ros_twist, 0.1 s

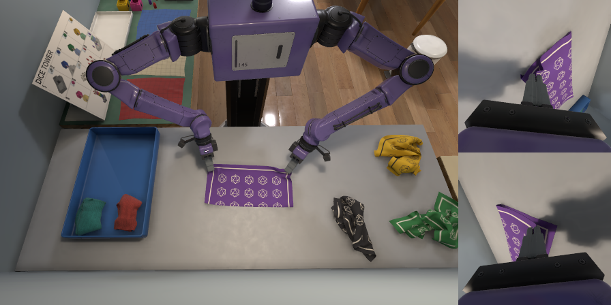R 395 -211 817, 56 11 -82, -81 -15 -57, 2. L 430 112 817, 40 -41 -82, 58 -58 57, 2. Base. Camera 766 -151 1757, -42 2 -91, 8 100 -1

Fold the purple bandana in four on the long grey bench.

right_twist: {linear: {x: -0.003, y: 0.003, z: 0.002}, angular: {x: 0.00, y: 0.00, z: 0.00}}
right_gripper: {position: 0.000}
left_twist: {linear: {x: 0.000, y: 0.000, z: 0.000}, angular: {x: 0.00, y: 0.00, z: 0.00}}
left_gripper: {position: 0.001}
cmd_vel: {linear: {x: 0.000, y: 0.000}, angular: {z: 0.00}}
